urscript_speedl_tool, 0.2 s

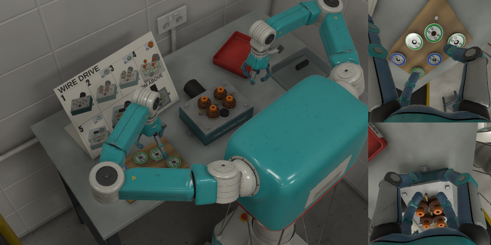R 246 1295 1168, 0 100 0, -36 0 -93, 40, tips 0 -27 123, 26 0 123, 0 27 123, -27 0 123. L -129 1310 899, 0 100 0, 81 0 59, 60, tips 0 37 124, 93 0 111, 0 -36 123, -92 0 112. Base. Camera 1453, -1 80 60, 100 1 0

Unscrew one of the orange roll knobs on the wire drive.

speedl(in_tool([-0.127, 0.194, 0.003, 0.02, 0.03, 0.24]), a=5) # right
rq_move(173) # right
set_thumb([0.000, 0.000, 0.000]) # right
set_index([0.000, 0.000, 0.000]) # right
set_middle([0.000, 0.000, 0.000]) # right
set_ring([0.000, 0.000, 0.000]) # right
speedl(in_tool([0.000, 0.000, 0.000, 0.00, 0.00, 0.00]), a=5) # left
rq_move(133) # left
set_thumb([0.000, 0.000, 0.000]) # left
set_index([0.000, 0.000, 0.000]) # left
set_middle([0.000, 0.000, 0.000]) # left
set_ring([0.000, 0.000, 0.000]) # left
set_base([0.000, 0.000, 0.00])
